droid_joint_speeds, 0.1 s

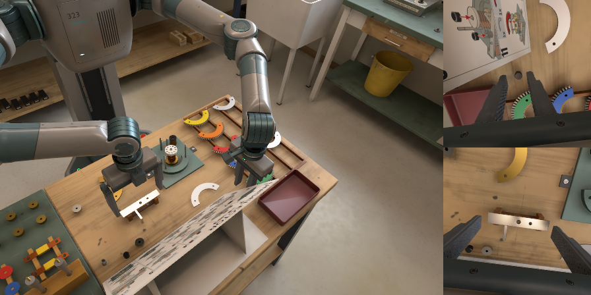R joints 92 35 -98 99 -90 83 -117, 622 -176 69, 0 0 -100, 0 100 0, 128. L joints 90 11 -99 53 -84 82 -49, 776 98 55, 0 0 -100, -100 -1 0, 35. Torso joints 647. Base. Camera 1067 -339 821, -44 48 -76, 66 75 9

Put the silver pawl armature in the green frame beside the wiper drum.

[-0.05, -0.01, -0.02, 0.00, -0.05, -0.04, 0.01, 0.00, 0.00, 0.00, 0.00, 0.00, 0.00, 0.00, 0.00, 0.72, 0.000, 0.000, 0.000, 0.00]
